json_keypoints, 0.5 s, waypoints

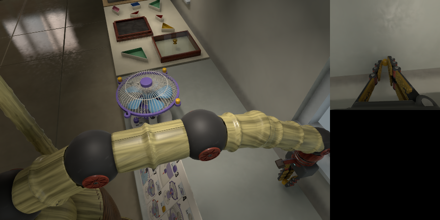R 817 265 834, 4 1 -100, -29 96 0, 17. Base. Camera 415 -142 1684, -10 66 -75, 99 9 -5
{"arm": {"points": [812.2, 264.0, 954.3, 822.2, 247.6, 834.4, 811.4, 283.0, 834.3]}, "base": [0.0, 0.0, 0.000]}

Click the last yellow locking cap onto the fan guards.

{"arm": {"points": [658.1, 304.6, 1057.1, 668.8, 295.2, 937.2, 653.9, 317.8, 937.1]}}
